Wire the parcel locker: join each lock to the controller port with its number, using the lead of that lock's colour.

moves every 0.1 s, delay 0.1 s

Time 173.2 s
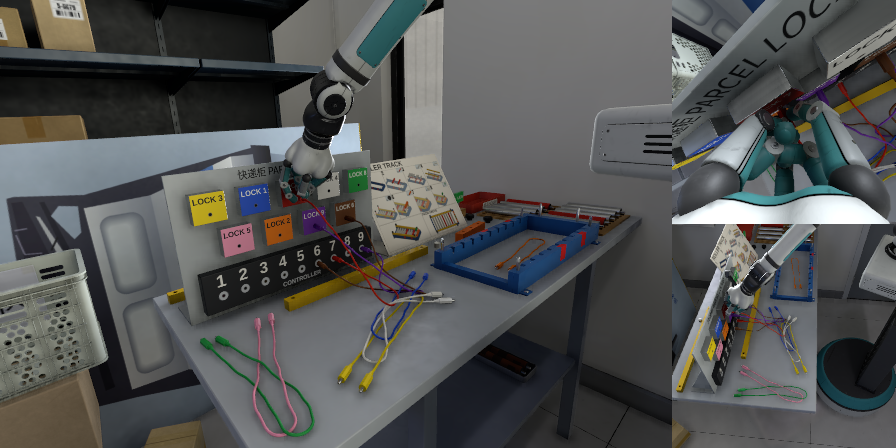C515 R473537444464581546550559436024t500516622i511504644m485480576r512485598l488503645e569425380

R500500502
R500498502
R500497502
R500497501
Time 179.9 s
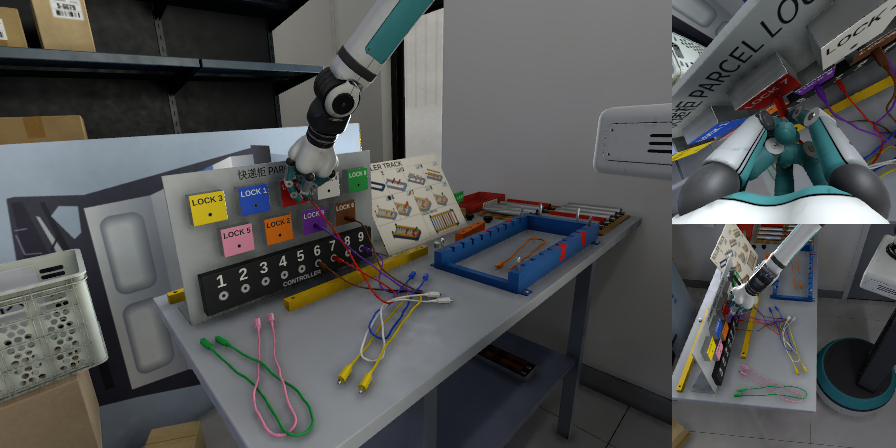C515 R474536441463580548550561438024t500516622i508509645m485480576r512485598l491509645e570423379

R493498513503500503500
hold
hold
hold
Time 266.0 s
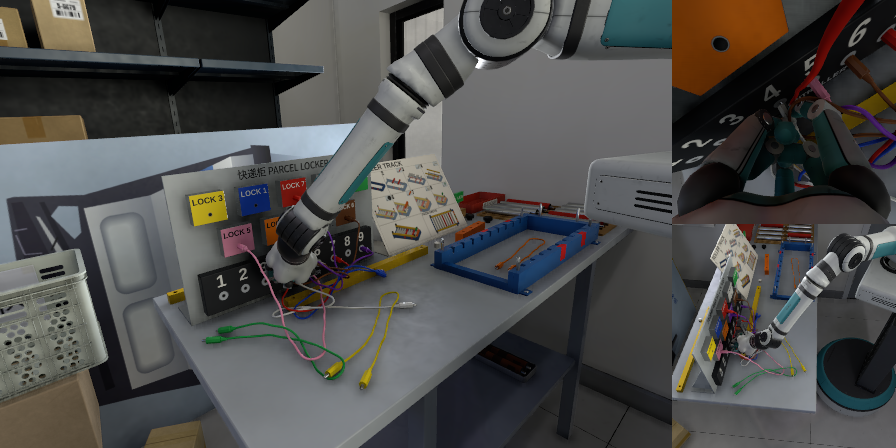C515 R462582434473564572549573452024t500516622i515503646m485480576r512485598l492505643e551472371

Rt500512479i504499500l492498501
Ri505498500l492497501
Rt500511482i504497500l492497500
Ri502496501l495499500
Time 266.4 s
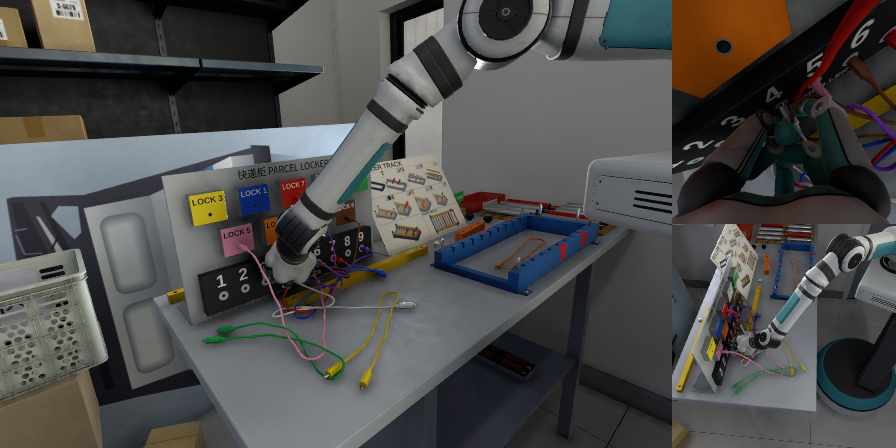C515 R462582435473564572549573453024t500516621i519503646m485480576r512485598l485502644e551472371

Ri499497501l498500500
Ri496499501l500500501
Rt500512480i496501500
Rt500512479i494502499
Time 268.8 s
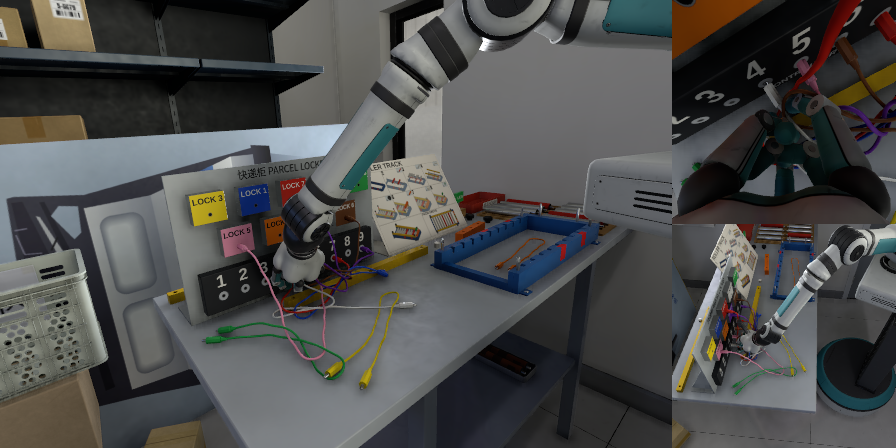C515 R468585430478576561561560448024t500516623i515496647m485480576r512485598l484495646e553466371

Rt500512479
hold
R503499501t500511483
R504499502
hold
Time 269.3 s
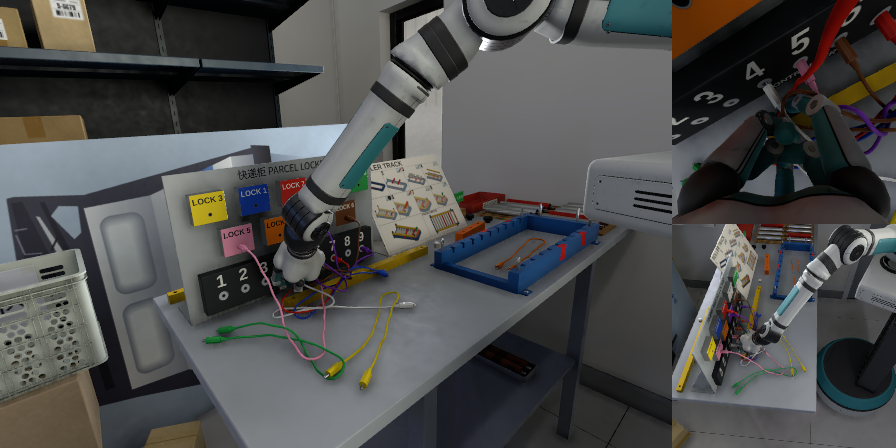C515 R468585430478576561561559448024t500516622i515495647m485480576r512485598l484495646e553466372

Rt500511482
Rt500512481
Rt500512479
Ri492503499l508502499
Rt500511483
Ri492503499l508502499
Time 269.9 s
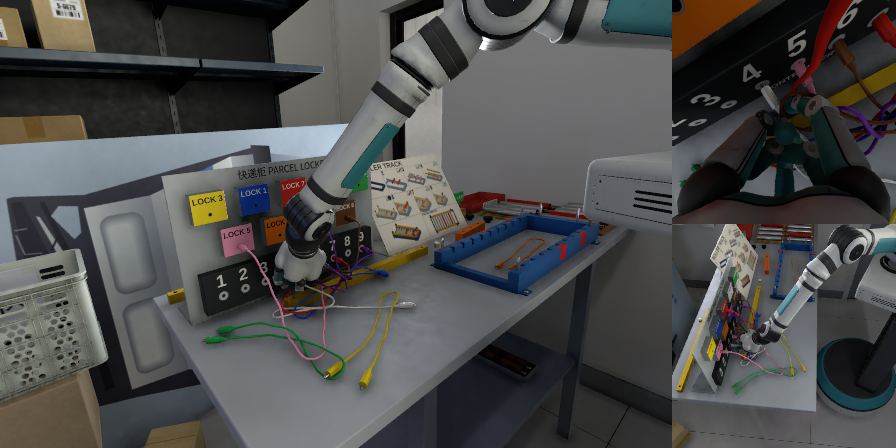C515 R469585430478576561561560448024t500516622i510497647m485480576r512485598l489497646e553466372

Rl505502499
Rt500511482i494502498l506502499
Rt500512481i491502495l509502497
Rt500512479i488502493l511502496
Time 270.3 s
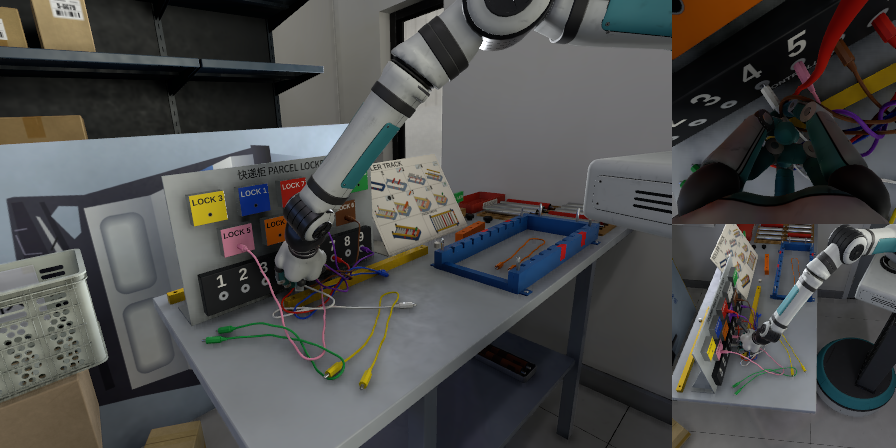C515 R469585430478576561561560448024t500516623i509498647m485480576r512485598l491498647e553466372

Ri486502491l514502493
Rt500511483i485502491l515502491
Ri484501490l513501492
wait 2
R499497500
R496495501
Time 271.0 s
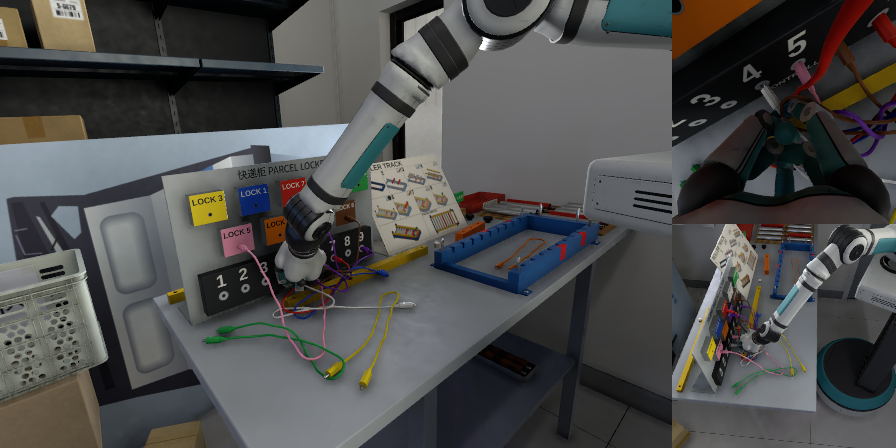C515 R469585431478576561561560448024t500516623i508498647m485480576r512485598l492498647e553466372

R494493503
R493492504
R493493506
R493495508i497494500l503494499
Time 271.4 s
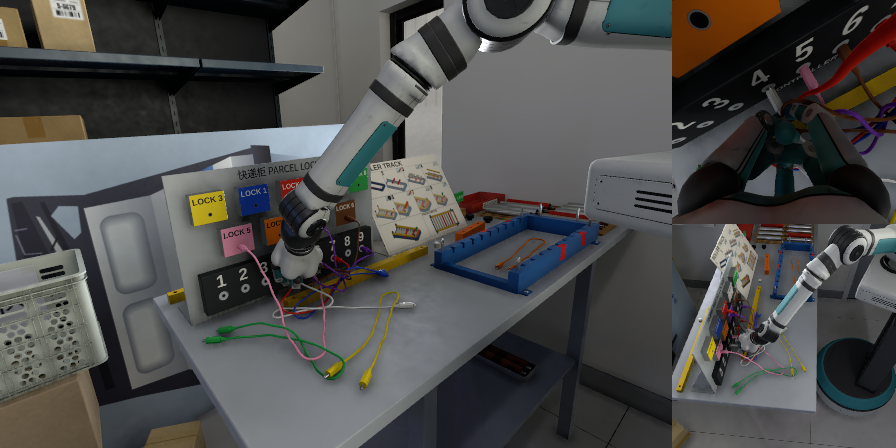C515 R467583431478576561561559448024t500516622i508502645m485480576r512485598l492502646e553466372

R493496509t500511482i496488501l505488498
R493496510t500511481i497487501
R492495510t500512480i497487501l505488497
R491494512l506488498
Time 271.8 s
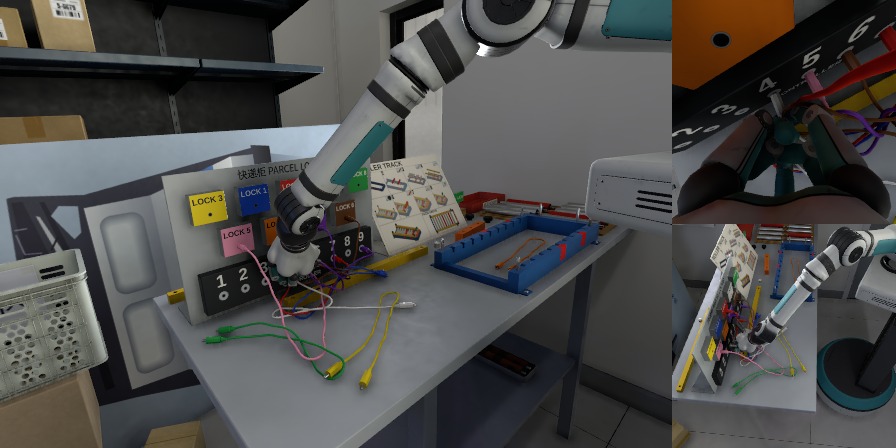C515 R465582432479577560562559447024t500516622i507505645m485480576r512485598l491504645e553468373

R490493514t500511483i499486502l507488499
R489493515502499502500
R490494514
hold
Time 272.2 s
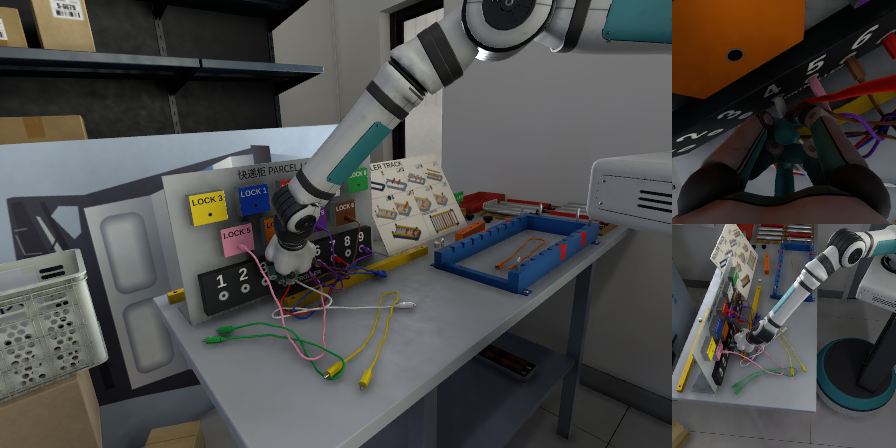C515 R463582433479577561562559448024t500517622i508511643m485480576r512485598l492509643e553469373

hold
R492495514503499503500
R492495516504499504500
R492495517504499504500i499487503l501486504
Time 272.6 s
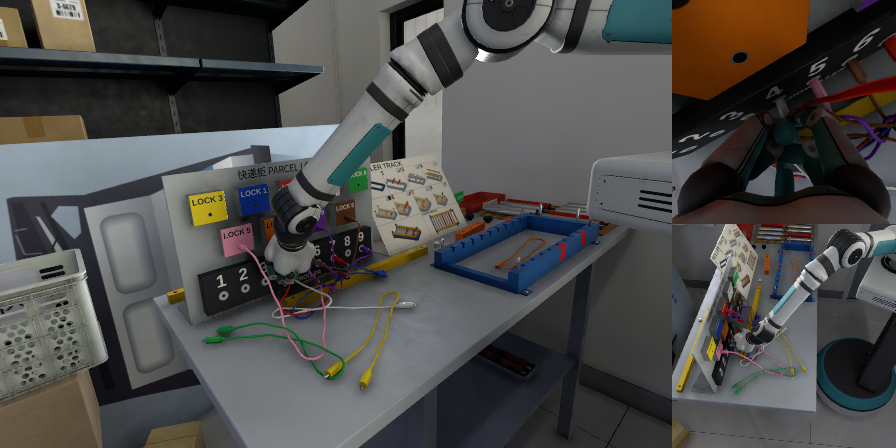C515 R463581434477575562561560449024t500517621i508513642m485480576r512485598l492511642e553470373

R491495517i501486505l500486505
R491495516502499503500i502486506l499486505
Ri503486507l497486507
R494495513502499502500t500511481i505485508l494485508
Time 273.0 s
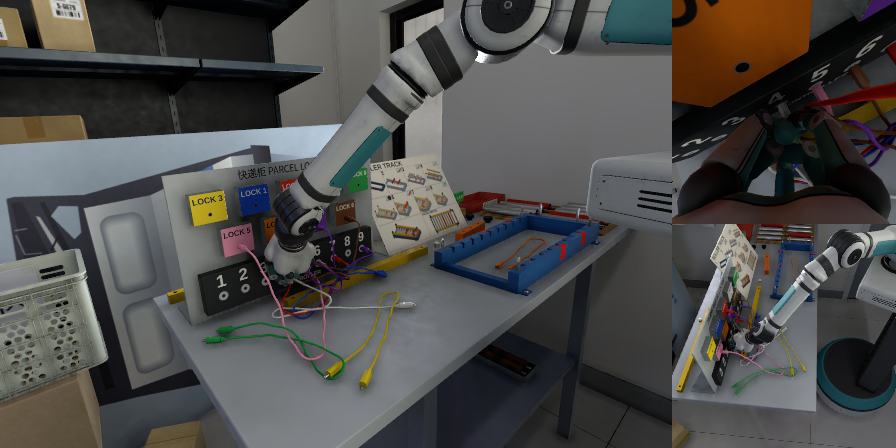C515 R462581435476574563560562451024t500516623i509518641m485480576r512485598l492518641e553470373

Rt500512479i508484509l491484509
hold
Rt500511483i493488499l511489496
R502499500499501499500i492488497l512489495
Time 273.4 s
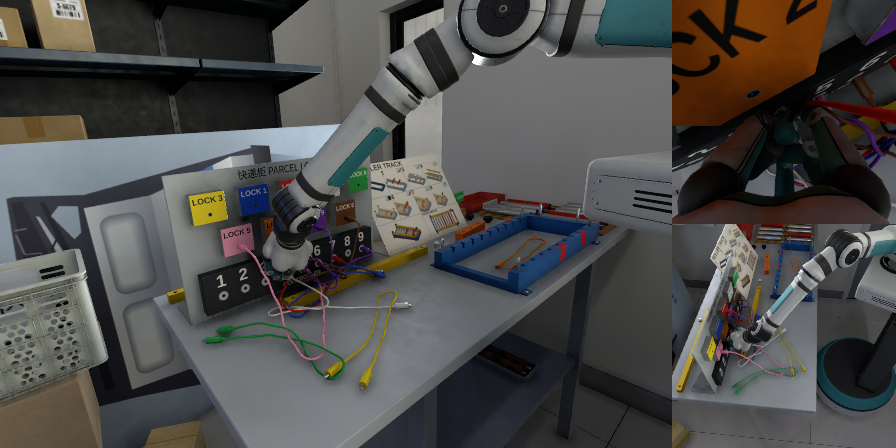C515 R461580438474573564560564451024t500516621i513511647m485480576r512485598l486509647e553470374

R505500497496502497500l514490494
R506500494496501498500i490489496l517491492
R508500492t500512481i485491493l519493490
R510500490t500512479i480493490l520494489
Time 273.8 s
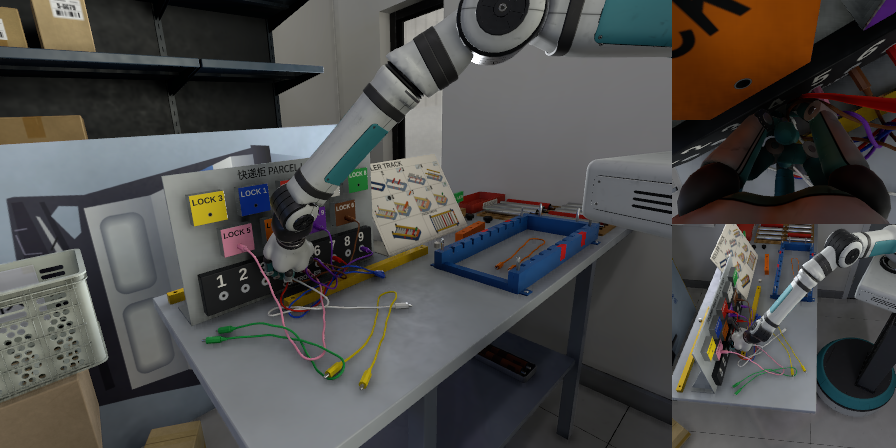C515 R462581436478576561561560448024t500516623i512499648m485480576r512485598l491495647e553470374

R511502490i480494490l517500490
R512505491t500511483i486501492l513508491
R512507491i495506497l503511497
R510507494i498508499l502515498
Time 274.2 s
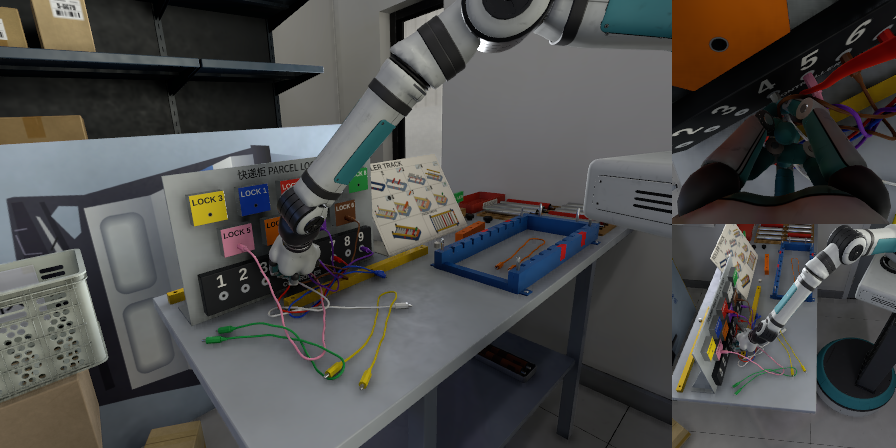C515 R466582432477576561561560448024t500516622i506489646m485480576r512485598l495486646e553466373

R507506497t500511482i498511498l503515497
Rt500512481i497515497l506516495
Rt500512479i493516493l509516491
Ri491516491l511515490
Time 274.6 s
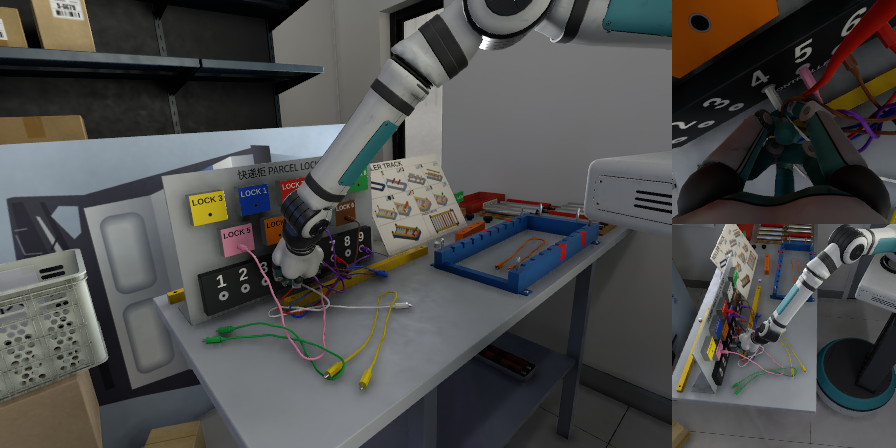C515 R467583431477576561561560448024t500516623i509498647m485480576r512485598l492500646e554465372

Rt500511483i488511490l512509490
Ri486505490l514502491
Ri484499491l515495492
R501498499500500500500
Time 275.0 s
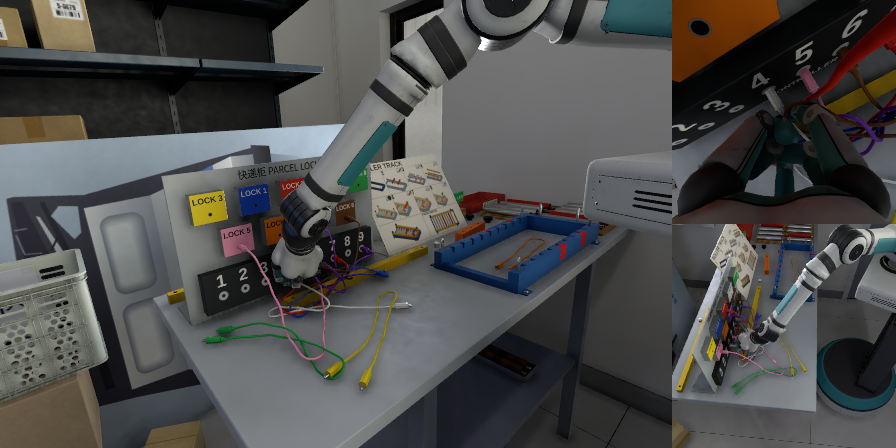C515 R467583431477576561561560448024t500516623i508502646m485480576r512485598l492504645e553466372

hold
Rt500512479i496494499l503492500
Ri494491498l505488500
Rt500511483i492489497l506488499
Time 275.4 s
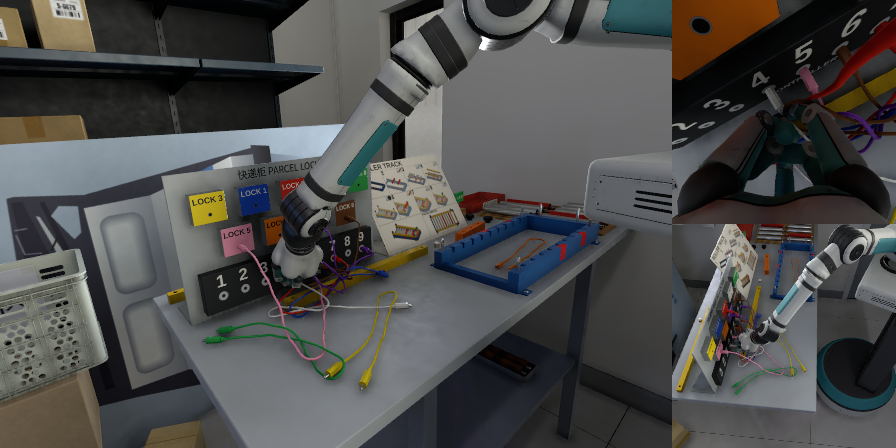C515 R467583431477576561561560448024t500516622i508500646m485480576r512485598l492502646e554466372

Ri490490495l507488498
R501500502i487492493l508489497
R502502502500500500500t500511482i484494492l510490496
R502502502
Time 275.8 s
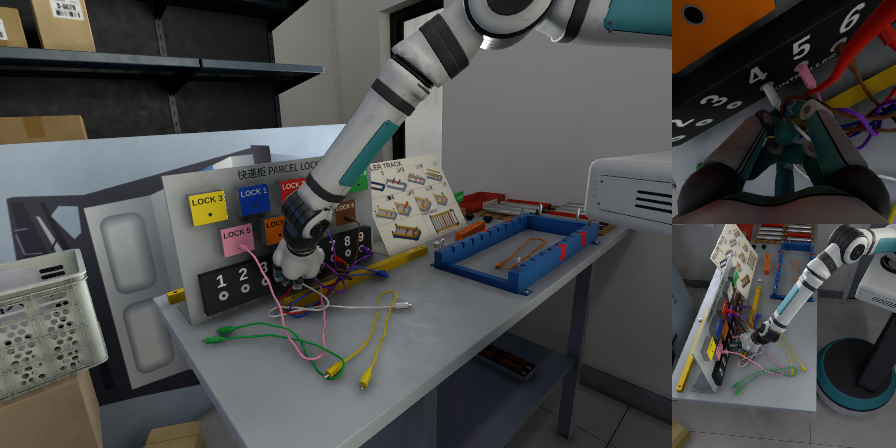C515 R468583430477576561561560448024t500516623i509494647m485480576r512485598l492496646e554465372

hold
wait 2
Ri507498501l492497501
Ri508497501
Ri508497501l492497501
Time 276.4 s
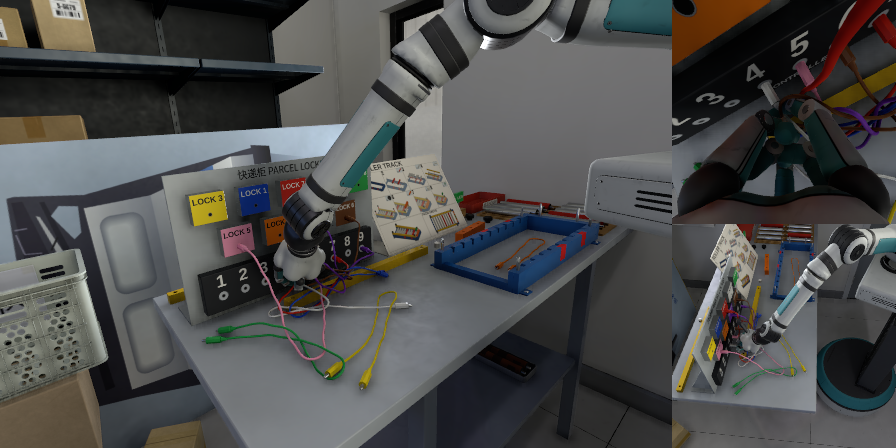C515 R468584430478576561561560448024t500516622i508493647m485480576r512485598l492494646e553466372

Rt500512481i506499501l493498500
Rt500512480i502502500l498501500
Ri501503500l500503500
R501498499t500511483i500503500
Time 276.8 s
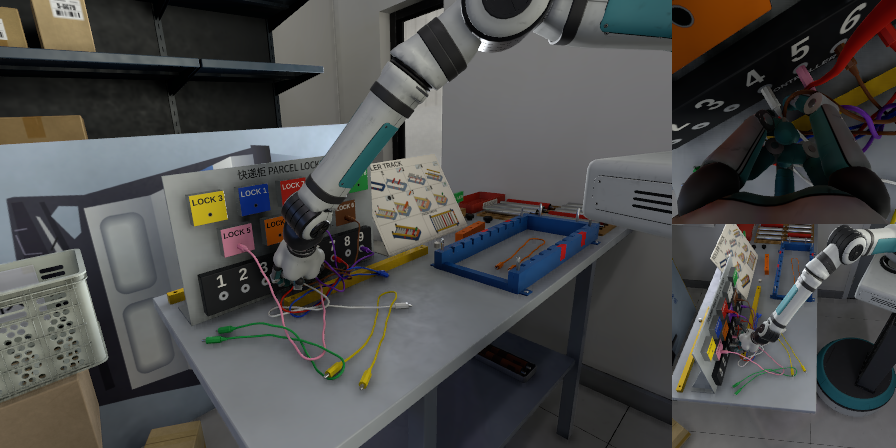C515 R468584431478576561561560448024t500516622i515491647m485480576r512485598l483491647e553466372

Ri500502499l502503499
hold
Rt500511482
Rt500512481
Rt500512479
R502498499
R507492494t500511483
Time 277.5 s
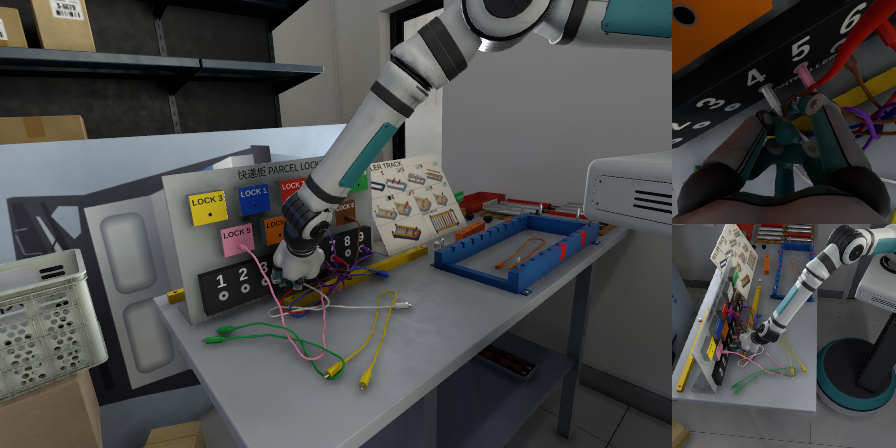C515 R468584431478576561561560448024t500516622i514495646m485480576r512485598l485495646e553466372

R512486488
R517482484
R521482483498500500500t500511482
R524484484496500502500t500512481
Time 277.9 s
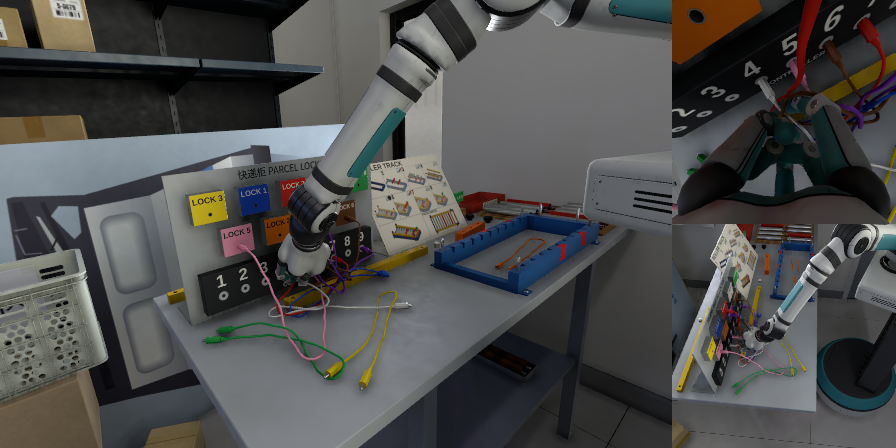C515 R472579427477576561561560448024t500516623i514495646m485480576r512485598l485495646e555458370

R527488485495501503500t500512479
R530493488495502503500
R531496491494503503500t500511483
R532500493493505504500
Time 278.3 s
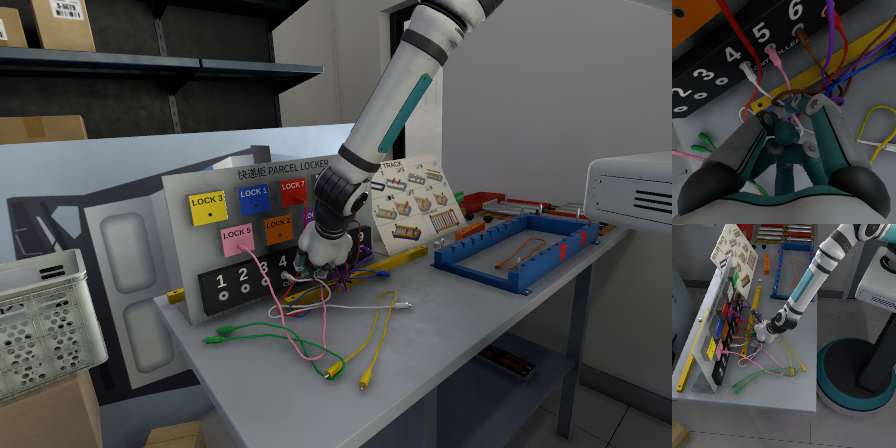C515 R484574421475579556558558443024t500517622i515495646m485480576r512485598l485495646e561445369

R533503496492506504500
R533506498492506503500t500511482
R532508500492506503500t500512481
R531509500493507502500t500512479
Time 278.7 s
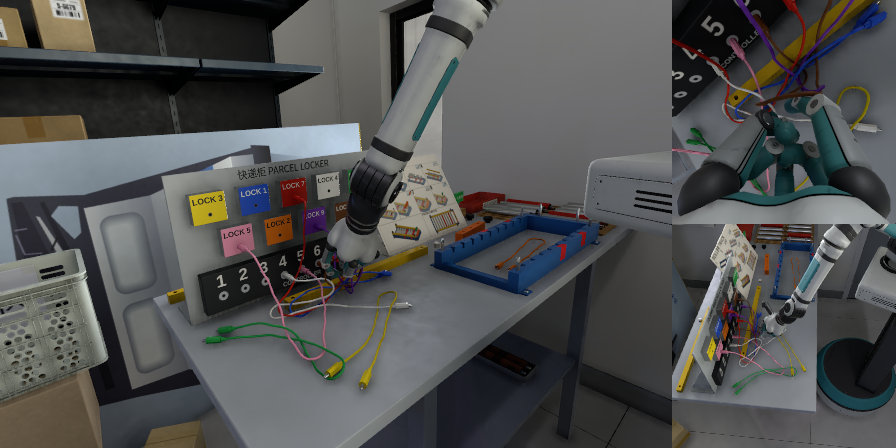C515 R498576419475584548550554432024t500516623i515495646m485480576r512485598l485495646e567438371

R531509501494507501500
R527508501495505501500t500511483
R522506501
R513503501499501500500
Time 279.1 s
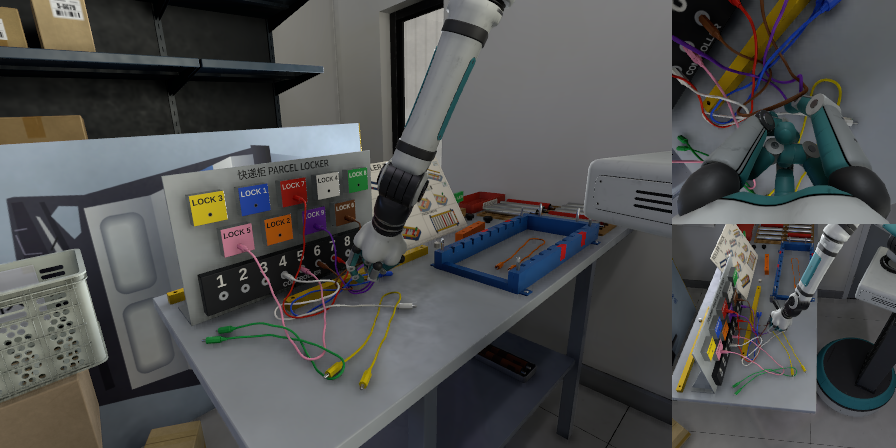C515 R510580420477588542542548423024t500516622i515495646m485480576r512485598l485495646e570436375

R505501500t500511482
Rt500512481
Rt500512479
hold
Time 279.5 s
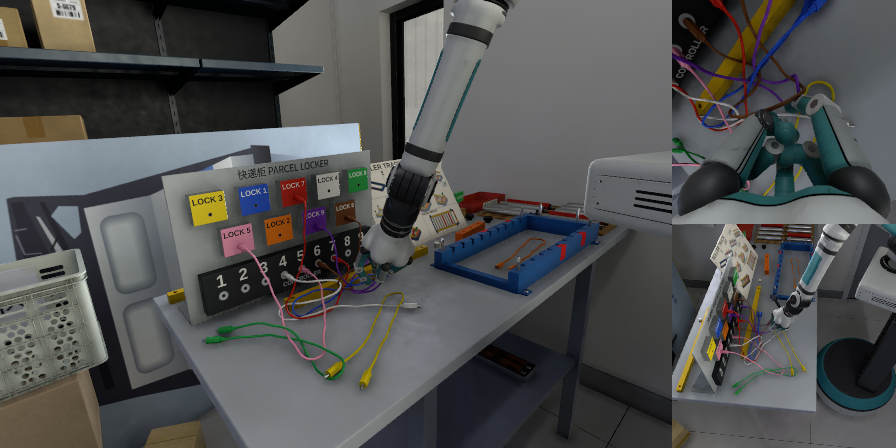C515 R513582421477588542542547422024t500516623i515495646m485480576r512485598l485495646e571436376

Rt500511483i505499501l495498500
Ri508498500l492497500
Ri511497502l488496503
Rt500511482i514496504l485495504
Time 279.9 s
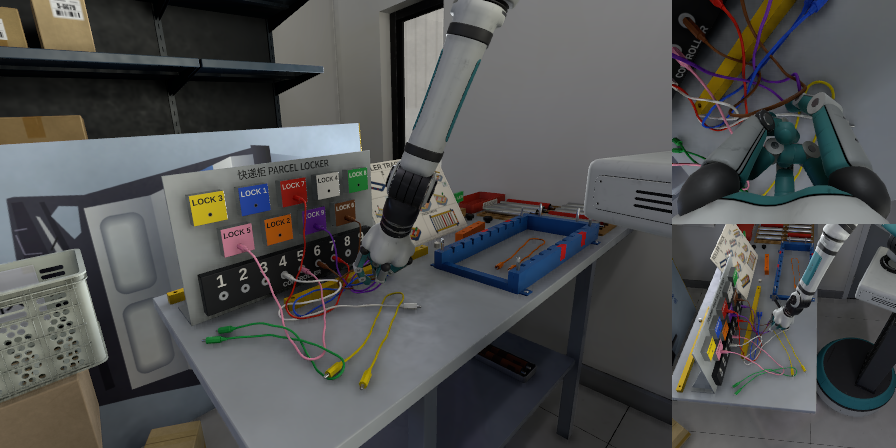C515 R513582420478588542542547422024t500516623i518494646m485480576r512485598l482494646e571436376

Rt500512481i516495504l485495504
Rt500512479i515496503l486496502
Ri514496501l487496501
Rt500511483i514496501l487496500
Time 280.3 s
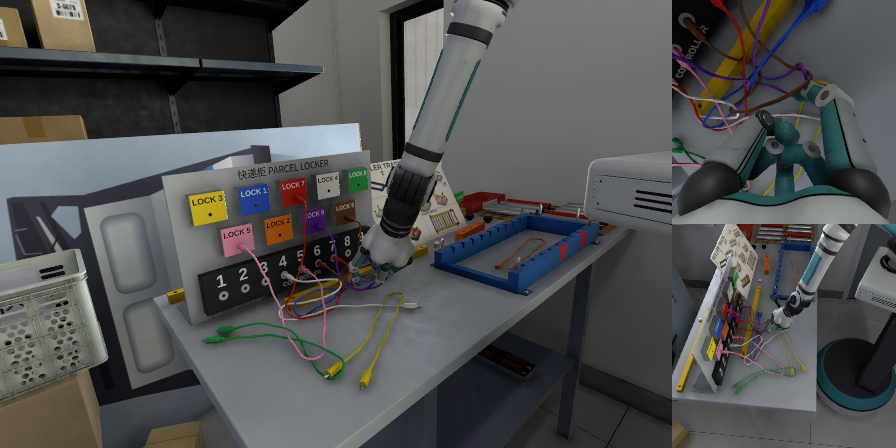C515 R513582420478588542542547422024t500517622i535488650m485480576r512485598l463488651e571436376

Ri513496500l487496500
Ri514496500l487496499
Rt500511481i513496499l487496498
Rt500512479i513496498l487496498
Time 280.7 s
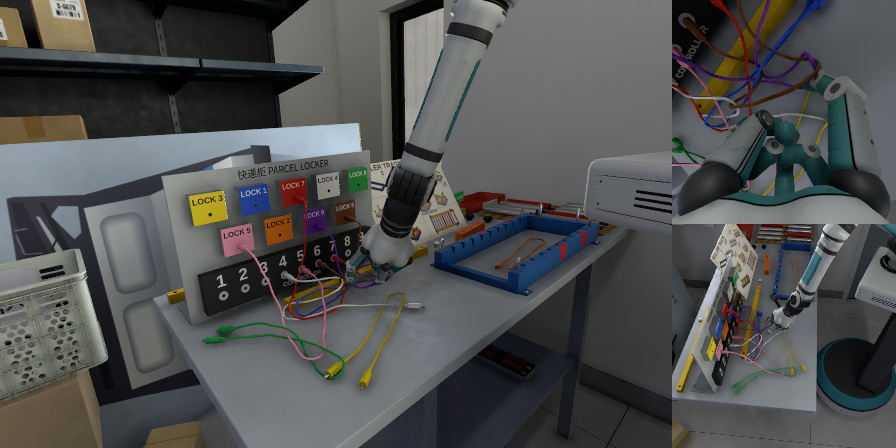C515 R513582420477588542542547422024t500516623i547484651m485480576r512485598l450484651e571436376

Rt500512478i513496498l487496498
Rt500513476i514496497l488496497
Rt500513476i513496497
Rm502502516
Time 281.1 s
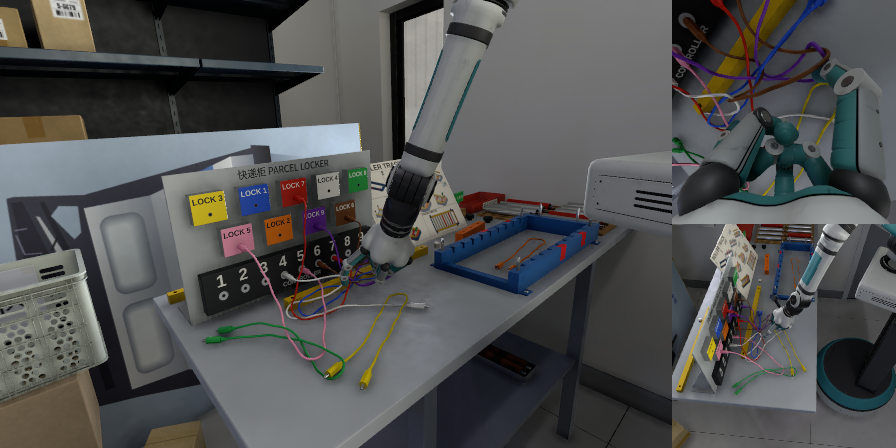C515 R513582420477588542542547422023t500515624i560480649m485480575r512485597l435479648e571436376

Ri506499499
hold
hold
R504496495
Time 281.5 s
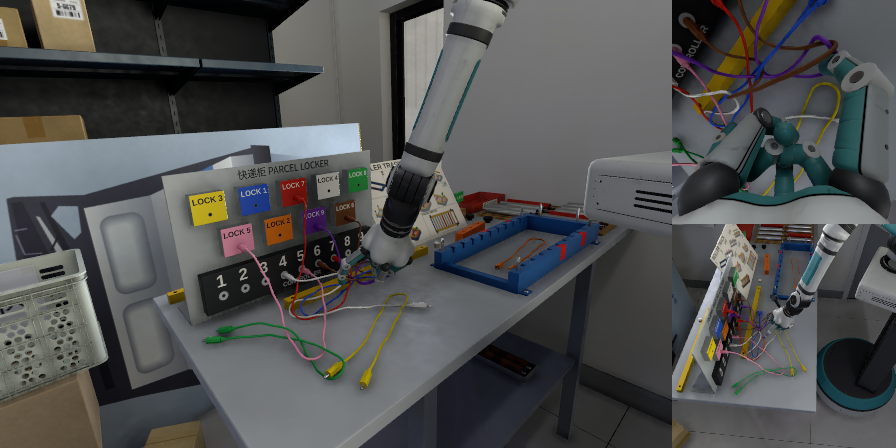C515 R513582420477588542542547422024t500515622i568477647m485480575r512485597l430477646e571436376

R507493488
R509489482
R511486479
R510483477
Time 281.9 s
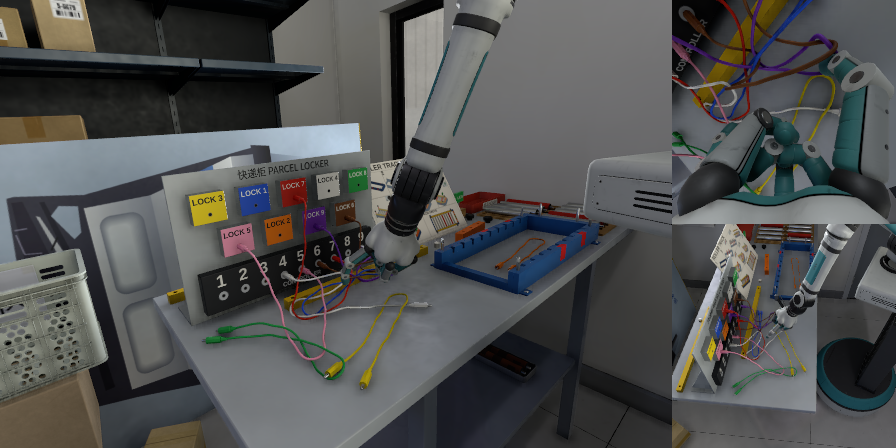C515 R515579416477588542542547422024t500516621i568477647m485480575r512485597l430477646e572432373

R508481478
R506482481
R505484485
R504489490
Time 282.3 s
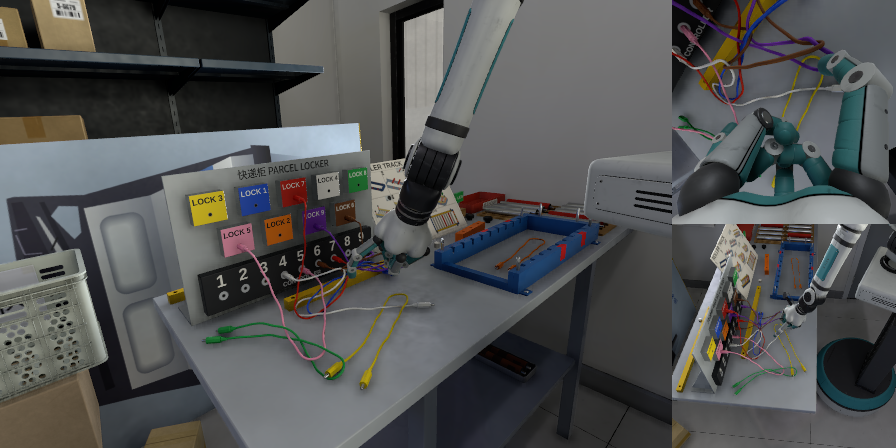C515 R518571407477588542542548423024t500516621i567476647m485480575r512485597l430477646e577425367

R503495495
hold
hold
hold
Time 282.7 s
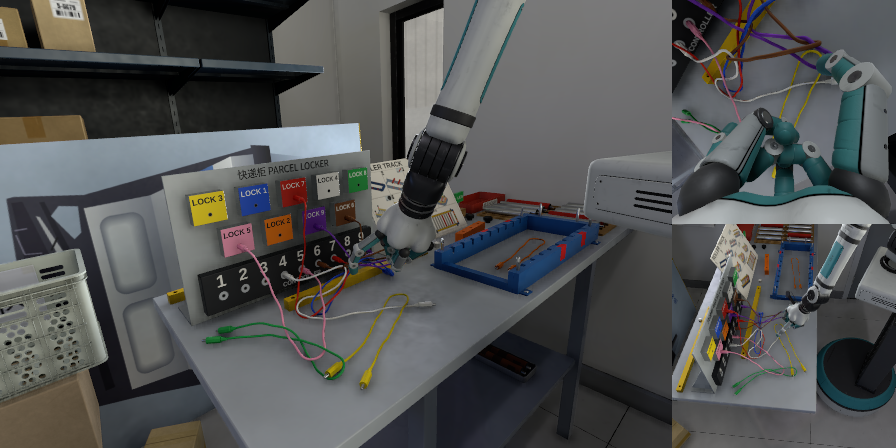C515 R519569405477588541542547423024t500516621i566476647m485480575r512485597l430477646e579423365

Rt500508491i484508500l516505500
Rt500512479i484508501l519506501
Ri491506503l509503504
Ri493505503l507502503
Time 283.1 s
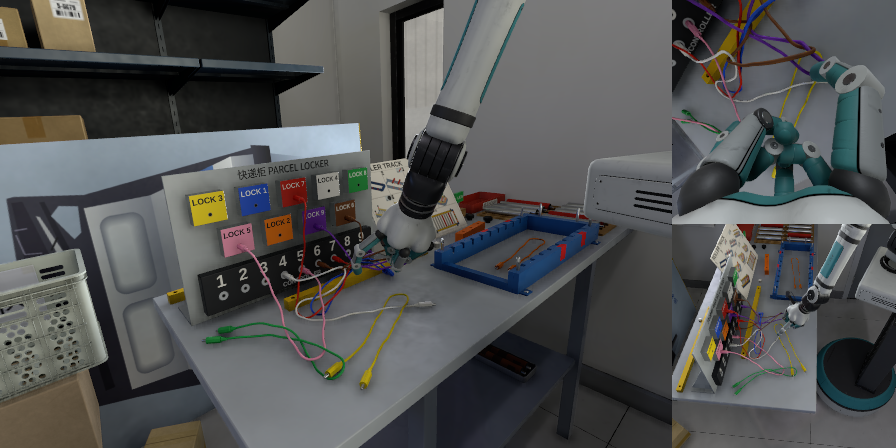C515 R519569405477588541542547423024t500515623i554480648m485480576r512485598l442481647e579423365

Ri493505502l508502503
Ri489506502l512504502
Ri489506501l512504501
Ri488506500l513504500
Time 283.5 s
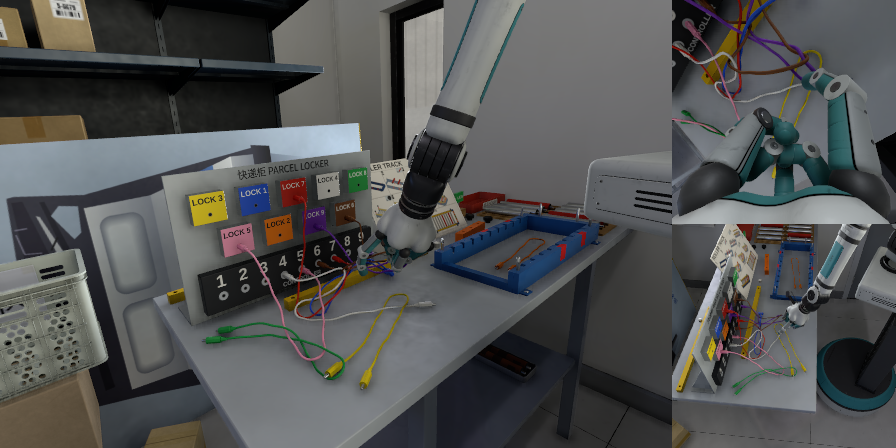C515 R519569405477588542542547422024t500515623i544483651m485479575r512485597l451484651e579423365

Rt500513477i486506498l514505499
Ri486505497l513504499
Ri486505497l513504498
Ri487504497l513504498
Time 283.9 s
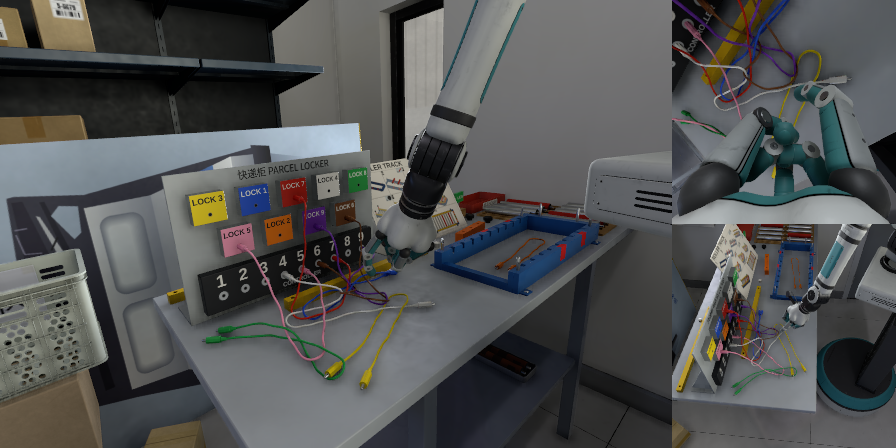C515 R519569404478588542542547422024t500515622i527491649m485479575r512485597l468489650e579423365

R503499501i490503498l513504497
R514496505l511504497
R526493510500501500500i497501499
R528492511502508500500t500512481
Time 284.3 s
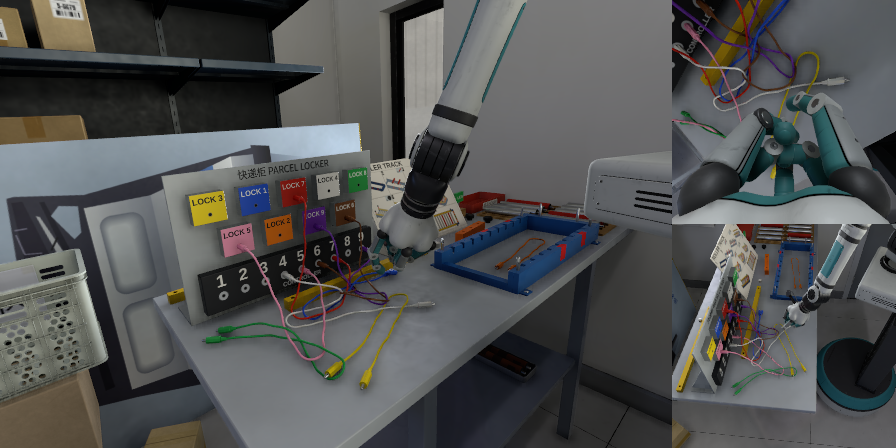C515 R522568406478588542542547422025t500516621i517494647m485479575r512485597l481494648e580422366

R524494508504517500500t500512482
R521495507506524500500
R520495507507528499500
R518495507508530499500t500512480
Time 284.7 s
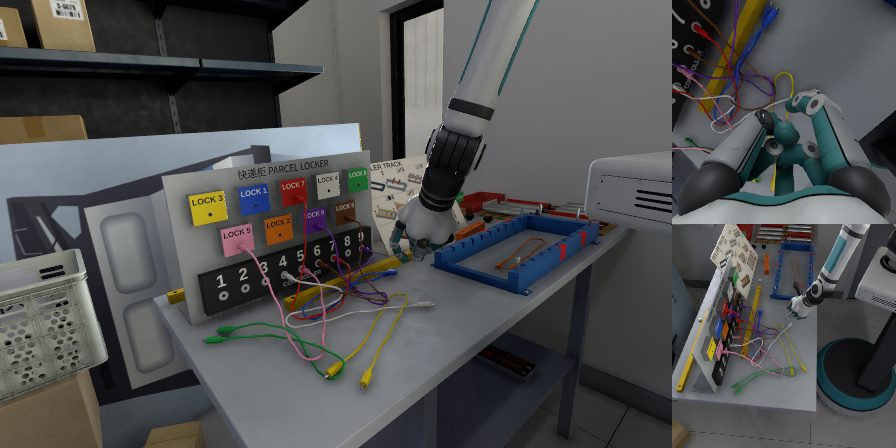C515 R534565411491585552519553417024t500516622i516495647m485480576r512485598l484495647e582421365

R517495507508531499500t500512479
R516496507508531499500
R515496507507531499500t500512482
R514496507506531500500
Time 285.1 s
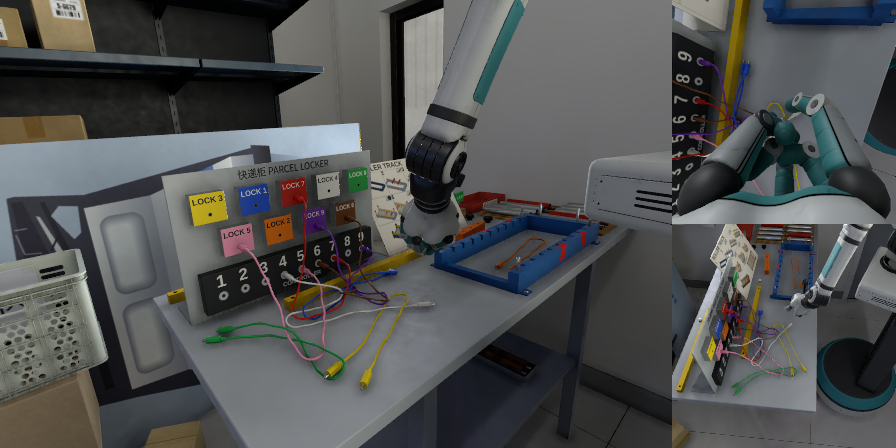C515 R540564414515579559485561422025t500516621i515495647m485480576r512485598l484495647e578424364

R513496508506531500500
R513496508505531499500
R513496508503531499500
R514496509502531499500t500512479
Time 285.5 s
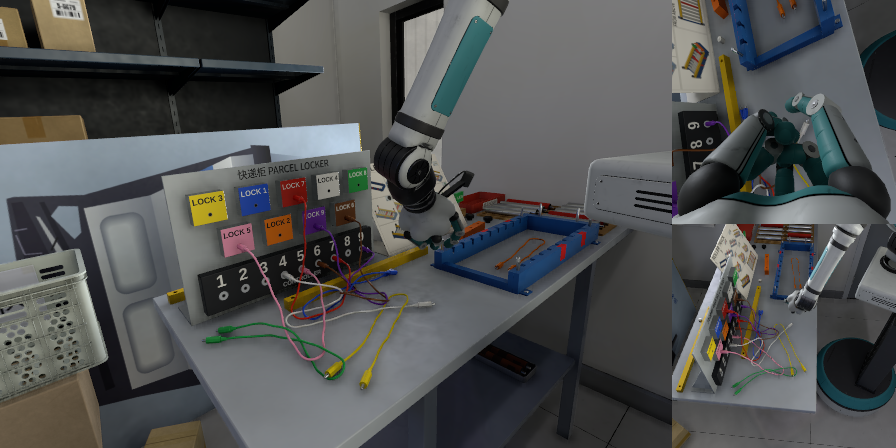C515 R547562418542574552452567443024t500516623i515495647m485480576r512485598l484495647e573430368

R514496510502532499500
R515495510501532498500t500511483
R517495510500531498500
R517495510499528498500
